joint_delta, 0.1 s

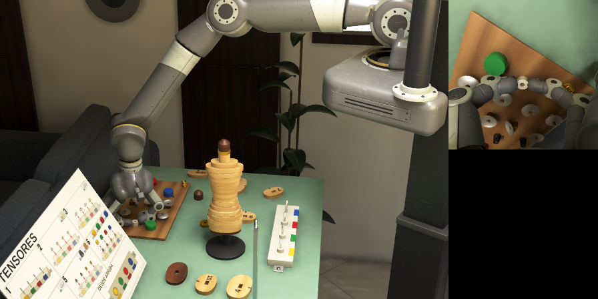R joints -22 87 21 61 -48 43 -15, 597 361 15, 1 1 -100, 54 84 2, 13, tips 0 -20 157, 30 112 167, 0 16 159, -30 115 165. Torso joints 972. Base. Camera -520 1336 981, 56 -69 -45, -78 -63 -1

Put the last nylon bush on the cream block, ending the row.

R500495500501502516494487t500502499i500492505m500497498r500497503 B500500500
